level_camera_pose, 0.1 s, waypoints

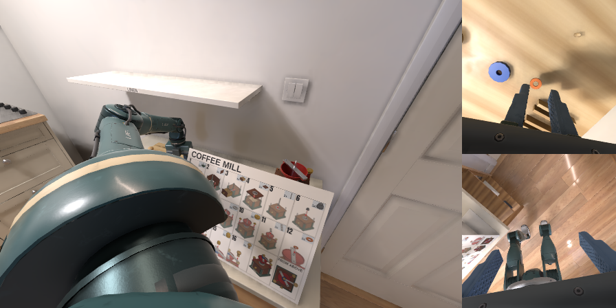R 382 139 -12, 0 100 0, 54 0 -84, 110. L -235 505 650, 1 100 0, 100 -1 -8, 28. Base. Head 57 34. Camera 557, 0 56 83, 100 0 0
R595535247500600500554500416110 L441626413501600500600499492028 B500500500 E500500

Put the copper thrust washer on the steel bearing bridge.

L440628413500600500600500492028 E499500
